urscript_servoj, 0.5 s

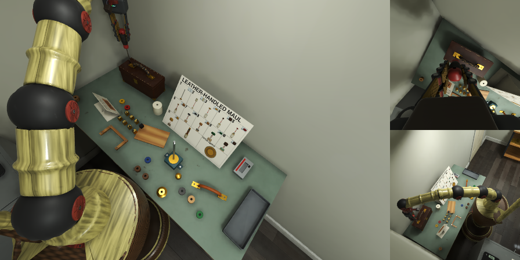R joints -13 53 9 38 1 81 5, 826 186 307, -1 1 -100, 14 -99 -1, 31. Torso joints 241. Base. Camera 54 -276 886, 50 0 -87, 20 -97 12
servoj([-0.2246, 0.9240, 0.1500, 0.6578, 0.0111, 1.4082, 0.0859])
rq_move(196)
set_torso([0.241])
set_base([0.000, 0.000, 0.0000])

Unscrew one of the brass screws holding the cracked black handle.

servoj([-0.2241, 0.9364, 0.1385, 0.6508, 0.0090, 1.4072, 1.2243])
rq_move(213)
set_base([0.000, 0.000, 0.0001])
